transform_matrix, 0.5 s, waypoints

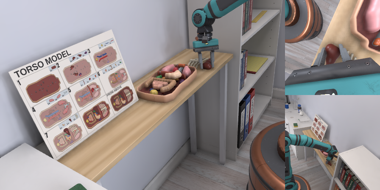R 501 -203 767, -6 20 -98, 95 30 0, 42. Camera 411 1032 1292, 29 -83 -47, -96 -26 -13
matrix: -0.297 0.953 -0.061 0.501 0.932 0.303 0.197 -0.203 0.206 0.001 -0.979 0.767; gripper: 0.042

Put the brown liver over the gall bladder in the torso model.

matrix: 0.029 1.000 0.003 0.546 0.985 -0.029 0.170 -0.169 0.170 -0.002 -0.985 0.840; gripper: 0.040
